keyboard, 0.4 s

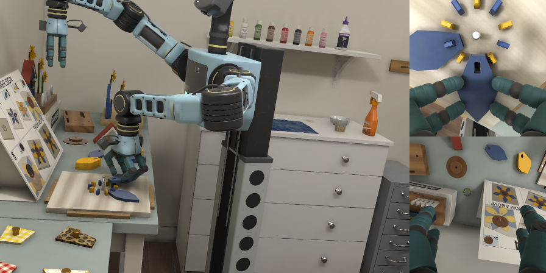R -464 203 1490, 0 100 0, 35 0 -94, 112, tips 19 -66 131, 19 66 131, -19 66 131, -19 -66 131. L -170 472 1196, 0 100 -1, -70 1 72, 31, tips 19 23 109, 19 -24 110, -19 -24 110, -19 23 109. Base. Camera 1355, 3 26 97, 99 -12 0

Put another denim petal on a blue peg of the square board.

L> f8 s1 x15
